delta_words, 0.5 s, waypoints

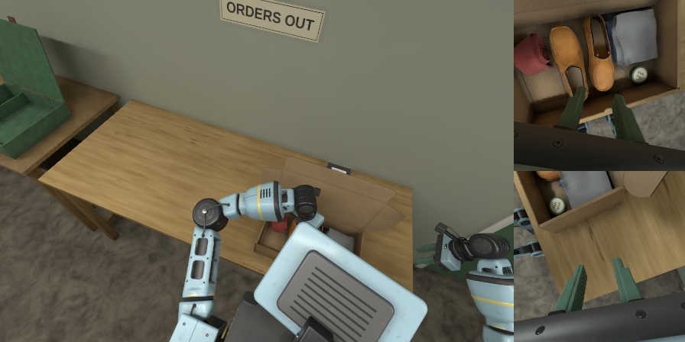R 623 831 289, -33 93 17, 52 3 85, 36. L 247 855 394, 27 96 -1, 68 -20 -71, 36. Base. Camera 1071, 5 79 61, 100 -6 0

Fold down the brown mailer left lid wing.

R right 4 up 12 away 54 tipaway 3 ccw 10 tipleft 4 L left 167 up 32 away 84 tipaway 7 cw 31 tipright 7 B500500500
